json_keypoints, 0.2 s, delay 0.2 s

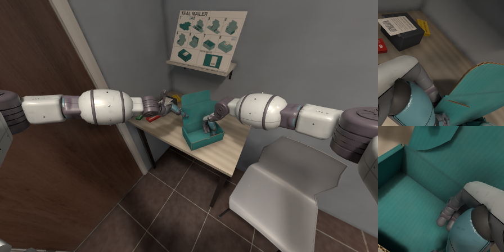R 791 66 811, -19 -17 -97, 67 69 -25, 47, tips 21 24 153, 30 91 155, 6 93 155. L 789 235 930, 29 -79 -54, -78 -52 35, 0, tips 21 -41 152, 26 -62 153, 9 -56 78. Base. Head 18 44. Camera 199 24 1425, 69 22 -69, 30 -95 0
{"right": {"points": [813.4, 86.2, 926.9, 768.4, 42.3, 819.3, 813.5, 88.8, 802.3], "thumb": [21.3, 24.4, 153.1], "index": [29.8, 91.0, 154.6], "middle": [5.7, 92.5, 154.8]}, "left": {"points": [754.8, 330.4, 994.2, 781.3, 229.9, 933.4, 797.0, 240.2, 926.5], "thumb": [21.1, -41.0, 152.0], "index": [25.7, -61.5, 152.9], "middle": [9.0, -55.5, 78.3]}, "base": [0.0, 0.0, 0.000], "head": [0.306, 0.764]}

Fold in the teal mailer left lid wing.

{"right": {"points": [813.7, 87.9, 906.5, 763.1, 36.3, 803.4, 813.9, 88.8, 780.6], "thumb": [21.7, 24.4, 153.8], "index": [30.3, 109.6, 155.6], "middle": [5.7, 93.9, 154.9]}, "left": {"points": [739.4, 312.8, 998.2, 774.9, 220.1, 930.1, 791.3, 231.0, 926.6], "thumb": [28.4, -72.9, 139.0], "index": [31.2, -36.0, 139.6], "middle": [9.0, -55.6, 78.2]}, "base": [0.1, 0.0, 0.000]}
